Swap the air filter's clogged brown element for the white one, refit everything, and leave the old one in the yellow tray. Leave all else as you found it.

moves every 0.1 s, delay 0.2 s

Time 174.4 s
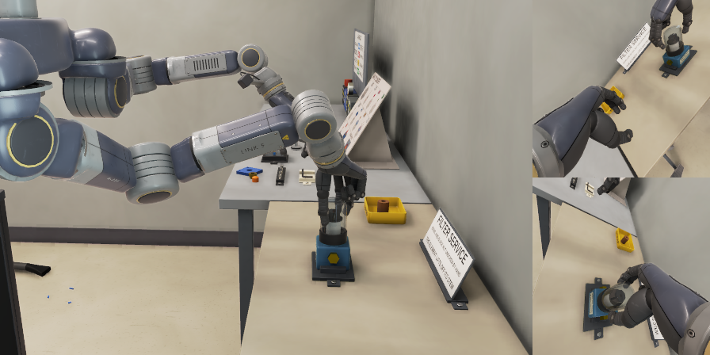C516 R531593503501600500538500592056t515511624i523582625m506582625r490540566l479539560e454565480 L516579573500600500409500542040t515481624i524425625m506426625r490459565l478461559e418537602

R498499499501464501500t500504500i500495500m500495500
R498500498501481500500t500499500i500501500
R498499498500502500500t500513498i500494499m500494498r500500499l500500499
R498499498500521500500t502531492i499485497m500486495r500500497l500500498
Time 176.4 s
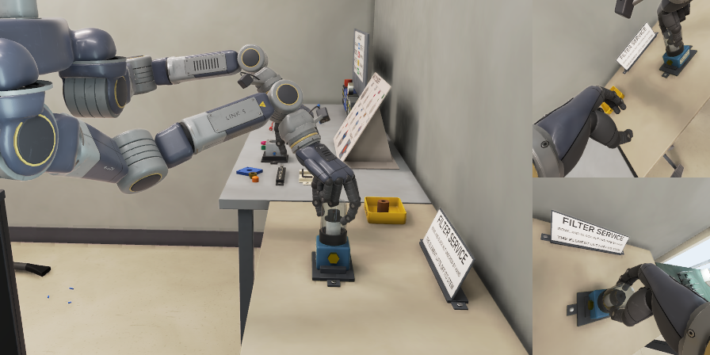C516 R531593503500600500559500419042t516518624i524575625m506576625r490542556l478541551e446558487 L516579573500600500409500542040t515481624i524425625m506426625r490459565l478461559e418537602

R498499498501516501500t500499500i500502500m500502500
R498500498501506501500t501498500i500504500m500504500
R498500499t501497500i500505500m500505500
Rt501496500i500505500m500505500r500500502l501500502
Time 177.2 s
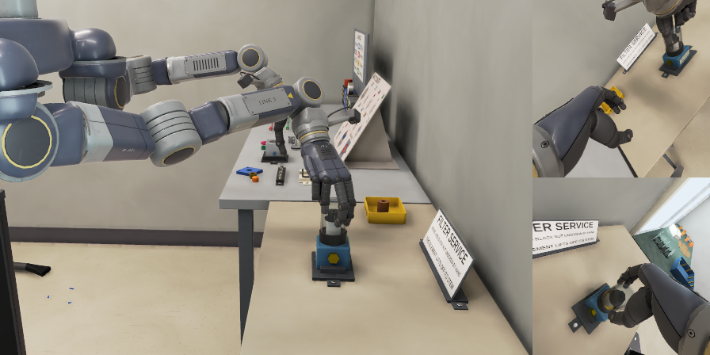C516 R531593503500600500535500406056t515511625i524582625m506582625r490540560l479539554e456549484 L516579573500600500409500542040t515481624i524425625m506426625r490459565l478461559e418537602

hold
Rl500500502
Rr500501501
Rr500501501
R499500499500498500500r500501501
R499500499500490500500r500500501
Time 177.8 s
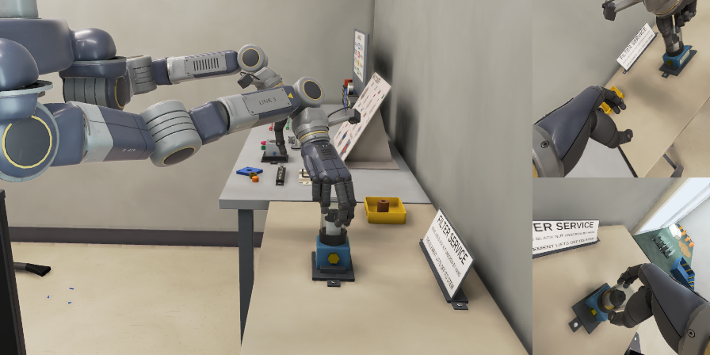C516 R531593503500600500535500406056t515511625i524582625m506582625r490540564l479539559e456549484 L516579573500600500409500542040t515481624i524425625m506426625r490459565l478461559e418537602

R498499499500480499500e473520512
R497499499500470499500
R498499499500462500500
R499499498500456500500
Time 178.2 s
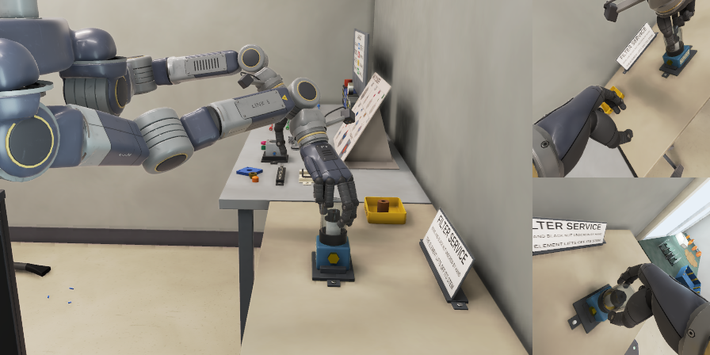C516 R531593503500600500554500416056t515511625i524582625m506582625r490540565l479539559e446557488 L516579573500600500409500542040t515481624i524425625m506426625r490459565l478461559e418537602

R499499498500452499500e471523501
R499499498500450499500
R499498498500451499500
R499499498500451499500
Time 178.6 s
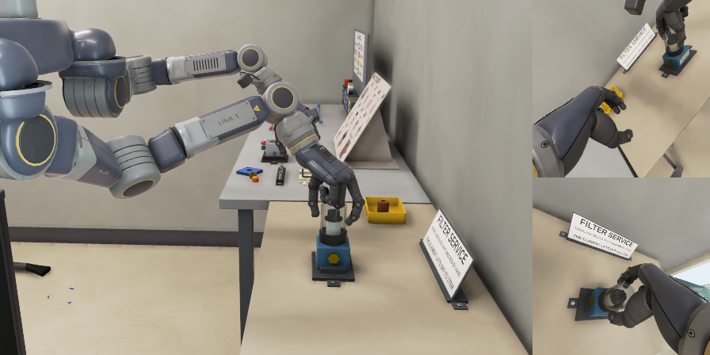C516 R531593503500600501595501468056t515511625i524582625m506582625r490540566l479539559e433567488 L516579573500600500409500542040t515481624i524425625m506426625r490459565l478461559e418537602

R499499498500451499500e510499498
R499499498499451500500
R499499499500449500500
R499500499500448500500e537489490
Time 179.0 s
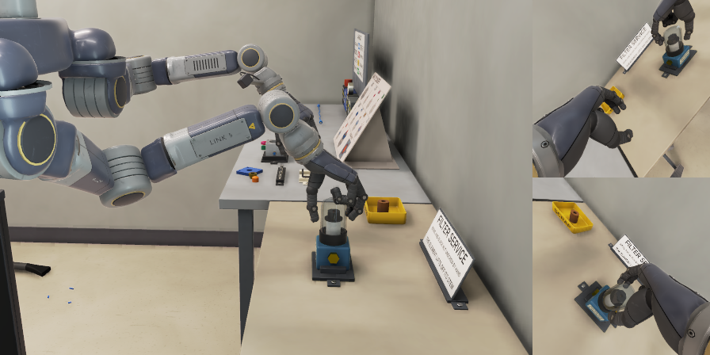C516 R531593503500600500592500540056t515511625i524582625m506582625r490540566l479539559e437568487 L516579573500600500409500542040t515481624i524425625m506426625r490459565l478461559e418537602

R499499499500448500500
R499499499501455500500t500508500i500491500m500492500
R499499499501467500500t500512500i500488500m500488500
R498499499500481500500t500512500i499488500m500488500
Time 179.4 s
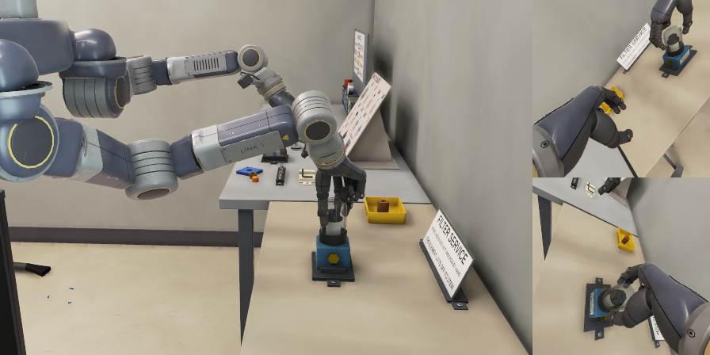C516 R531593503500600500533500594052t515513625i524580625m506580625r490540566l479539559e453564481 L516579573500600500409500542040t515481624i524425625m506426625r490459565l478461559e418537602

R498499499500492500500t500507499i499497499m500497499
R498499498t501525494i498489497m499490496r500501498l500500498
Rt503541486i498481495m499482493r500500497l501500497
Rt504545483i498477494m499479492r500500497
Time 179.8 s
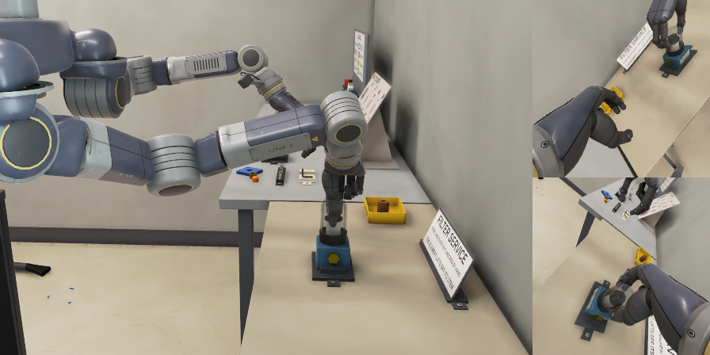C516 R531593503500600500516500599044t515516625i524575626m506575626r490540565l479539559e457562479 L516579573500600500409500542040t515481624i524425625m506426625r490459565l478461559e418537602

Rt504545482i498474493m500476491r500500497l501501497
Rr500500497
R499498500r500500497l500500498
Rr500500497l500500498
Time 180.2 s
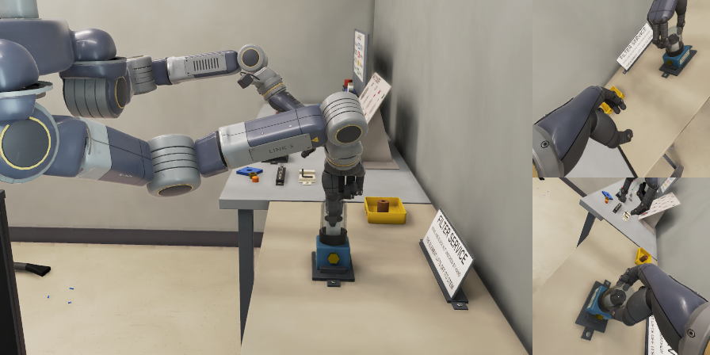C516 R531593503500600500516500599041t515519625i525575625m506575625r490540561l479540555e457562479 L516579573500600500409500542040t515481624i524425625m506426625r490459565l478461559e418537602

hold
Rt505546481r499501498l500501498
hold
hold
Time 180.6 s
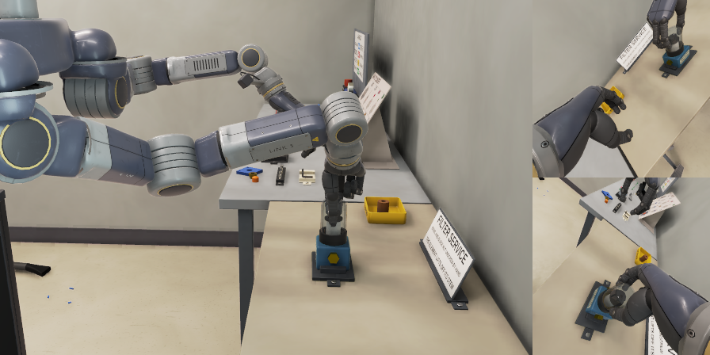C516 R531593503500600500516500599041t515518625i525574625m507575625r490541557l479541552e457562479 L516579573500600500409500542040t515481624i524425625m506426625r490459565l478461559e418537602

Rr500501499l500501499
R498498499500502500500
R498498499500514500500e488501508
R499498499500528500500m499476491r500502499
R498498499500534500500
R499498499500534499500
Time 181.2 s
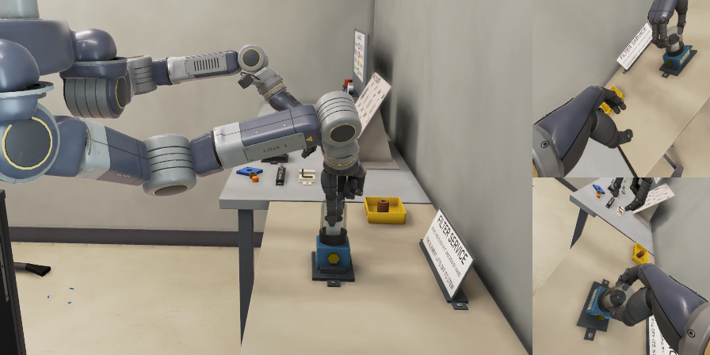C516 R531593503499600500537500593041t514518625i526574625m507575625r490542556l478542551e452563482 L516579573500600500409500542040t515481624i524425625m506426625r490459565l478461559e418537602

R499498499500534499500e473506510
R499498499500535500500
R499498499500535500500
R499498499500535500500t508546481
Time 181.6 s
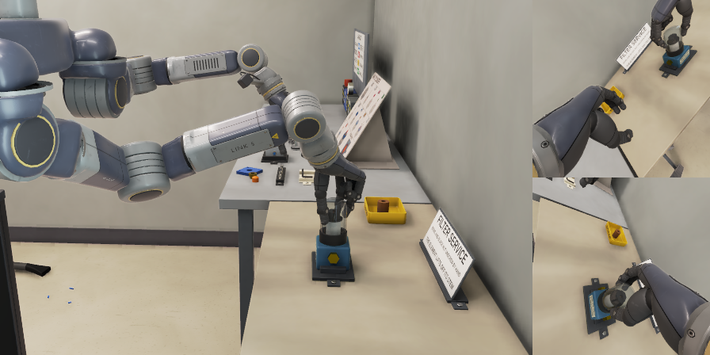C516 R531593503500600500578500563041t514518625i526574625m507575625r490543556l478542551e440567486 L516579573500600500409500542040t515481624i524425625m506426625r490459565l478461559e418537602

R499498499500535500500
R499498499500534500500e488499504
R498498499500534500500
R498498499500535500500
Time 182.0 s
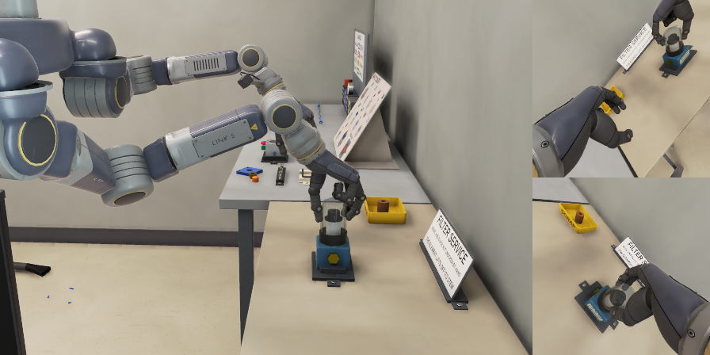C516 R531593503500600500599500516041t515518625i526574625m507575625r490543556l478542551e433569488 L516579573500600500409500542040t515481624i524425625m506426625r490459565l478461559e418537602

R499498499500535500500
R499498498500534500500t511544482i495476493
R499498497500526499500
R498498497500518500500t515543483i494478493m498476491e507489502
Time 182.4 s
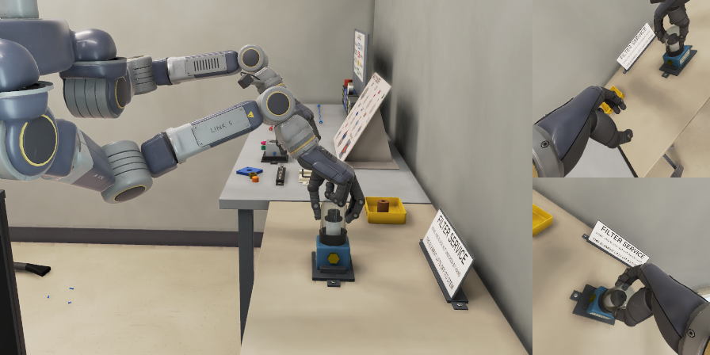C516 R531593504500600500593500462040t510519624i527573625m508576626r490543556l478542551e434567488 L516579573500600500409500542040t515481624i524425625m506426625r490459565l478461559e418537602

R498498497501514500500t516542484i494479494m498477492
R498498497501513500500t519540485
R498499498500499500500t520540485i495480494
Rt521540485
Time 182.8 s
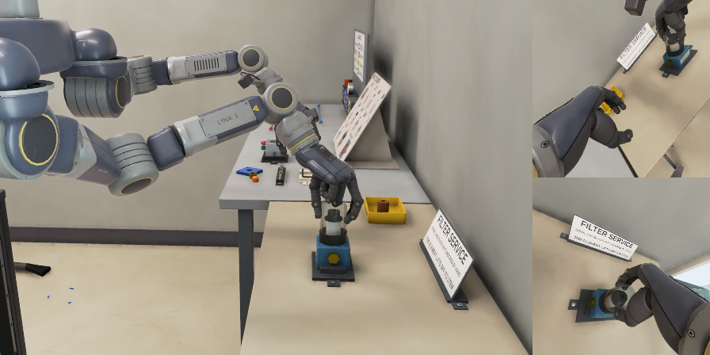C516 R531593504501600500585499448040t507519624i526573625m508576626r490543556l478542551e436564489 L516579573500600500409500542040t515481624i524425625m506426625r490459565l478461559e418537602

hold
hold
Rt520541484
Rt516536488i496482495m498480493
Rt508515498i498492499m499491498
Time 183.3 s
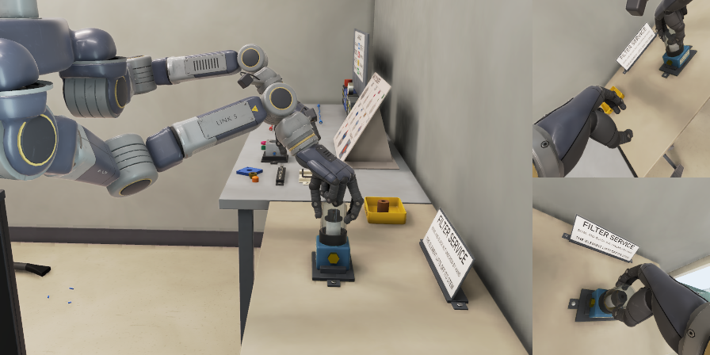C516 R531593504501600500589499454041t511519624i525573625m507576626r490543556l478542551e436565489 L516579573500600500409500542040t515481624i524425625m506426625r490459565l478461559e418537602

Rt499500500i500501500m501500500
Rt499498500i500502500m501502500
Rt500498500i500503500m500503500
Rt500497500i500503500m500503500
Rt502490499i499509499m499509499r500498504l500498502
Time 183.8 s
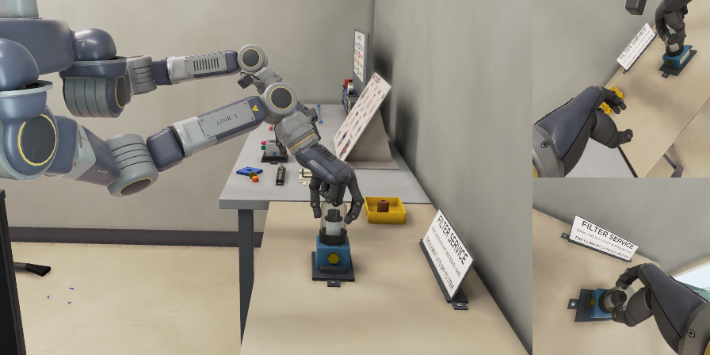C516 R531593504501600500588499452047t510516624i526577626m508579626r490543556l478542551e436564489 L516579573500600500409500542040t515481624i524425625m506426625r490459565l478461559e418537602

Rt503490499i498512499m499509499r500499503l501498503
Rt504494500i498507500m499504500r500498507l501498505
Rt503499500i499501500
R499499499t502498501i500501501m500501500r500500504
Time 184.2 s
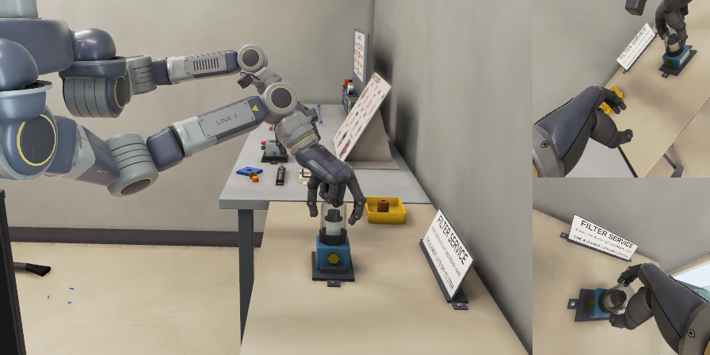C516 R531593504501600500588499452066t513506624i524587625m507587626r490541562l479539556e436564489 L516579573500600500409500542040t515481624i524425625m506426625r490459565l478461559e418537602

R499493499i500503500m500502499r500500502l500500502
R499486499501500501500r500500502
R499478499i500501500l500500502
R498471499
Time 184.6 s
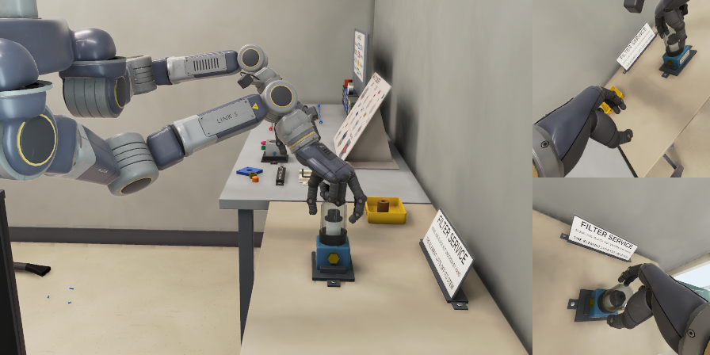C516 R531590504500600500588500452069t515504625i524589625m507589625r490541565l479539558e437563489 L516579573500600500409500542040t515481624i524425625m506426625r490459565l478461559e418537602

R496468494500498500500e501484505
R493469487500495500500e496488505
R488478477500491500500e488501503
R483489466500486500500e482510502
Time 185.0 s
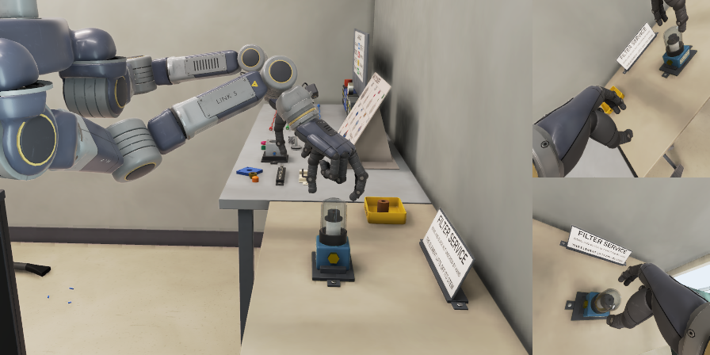C516 R530578501500600501589501455070t515504625i524589626m507589625r490541566l479539559e436557491 L516579573500600500409500542040t515481624i524425625m506426625r490459565l478461559e418537602

R480496460500484500500e480512501
R479497459499484500500
R480497462499485500500
R483497466500486500500
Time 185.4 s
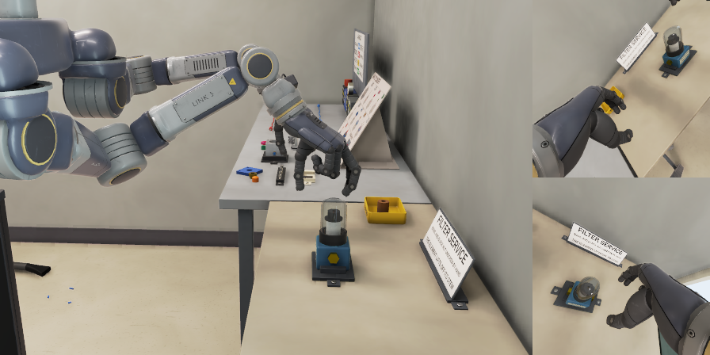C516 R522575486500600501597500476070t515504625i524589626m507589625r490541566l479539559e429562492 L516579573500600500409500542040t515481624i524425625m506426625r490459565l478461559e418537602

R487497474500489500500
R490498482499492500500
R494499490
hold
